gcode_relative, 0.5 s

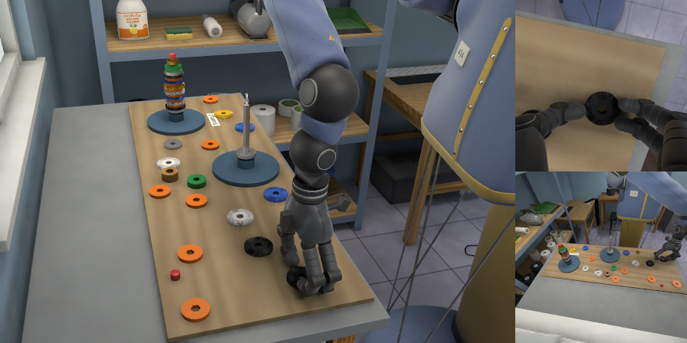R 550 273 20, 0 1 -100, -29 96 1, 45, tips 0 -35 159, 15 35 161, -15 31 158. Base. Camera 732 974 668, -11 -85 -51, -99 12 2

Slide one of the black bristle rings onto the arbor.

G91 G1 X0.8 Y-6.8 Z20.9 A0.0 B0.0 C0.0 S37.1
M100 (thumb) 0.0 2.0 -1.9
M100 (index) 0.0 -6.4 -2.1
M100 (middle) 0.0 -5.7 -1.0
